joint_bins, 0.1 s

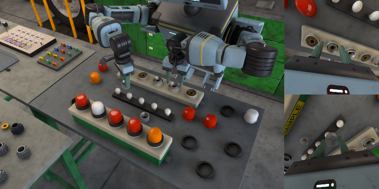R joints 136 32 -96 102 -77 89 -83, 494 -125 117, 0 1 -100, -46 -89 -1, 40. L joints 141 26 -97 124 107 -81 107, 361 62 106, 1 0 -100, 18 -98 0, 52. Torso joints 362. Base. Camera 1087 436 816, -56 -44 -70, -58 81 -4

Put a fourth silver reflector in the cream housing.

130 134 132 147 130 128 134 86 127 133 128 120 128 124 116 120 128 128 128 128
